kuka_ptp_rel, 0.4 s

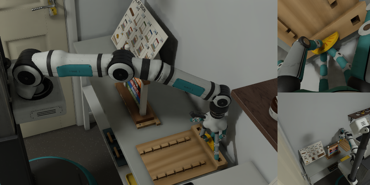R joints 23 76 35 0 69 -26, 745 -294 71, 0 -1 -100, 100 5 0, 19, tips 0 -18 146, 113 -36 130, 10 14 146, -10 14 146, -109 -36 133. Torso joints 667. Base. Camera 55 -1212 1360, 26 68 -69, 95 -32 4

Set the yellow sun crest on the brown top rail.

PTP_REL {A1 -0.05, A2 0.06, A3 -0.04, A4 0.00, A5 -0.01, A6 0.04}
GRIP(7.2)
SET_thumb({thumb_x 0.0, thumb_y 5.2, thumb_z 0.1})
SET_middle({middle_x -3.6, middle_y -4.9, middle_z 0.2})
SET_ring({ring_x 4.1, ring_y -4.5, ring_z -0.2})
